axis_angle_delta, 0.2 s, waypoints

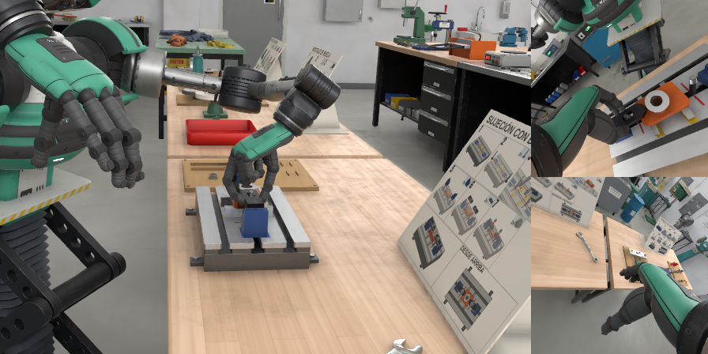R 468 -401 258, 0 1 -100, 100 0 0, 96, tips 15 -12 123, 21 106 124, 4 106 125, -13 107 122, -28 104 102. L 468 63 95, 0 0 -100, 85 53 0, 24, tips 15 -26 124, 23 -65 126, 6 -66 125, -10 -43 56, -22 -42 51. Base. Camera 880 -943 437, -34 90 -27, 93 37 4

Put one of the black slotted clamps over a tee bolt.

right position: -0.1 0.1 0.1; rotation: -0.85 -0.30 -0.44 0.5
left position: 0.0 0.0 -0.1; rotation: -0.71 0.70 -0.06 0.5; gripper: 1.0; thumb: 0.3 -2.8 -1.0; index: -0.2 1.7 -0.5; middle: 0.0 1.3 -0.5; ring: 0.0 0.0 0.0; little: 0.1 0.2 0.1
base: 0.0 0.0 0.0
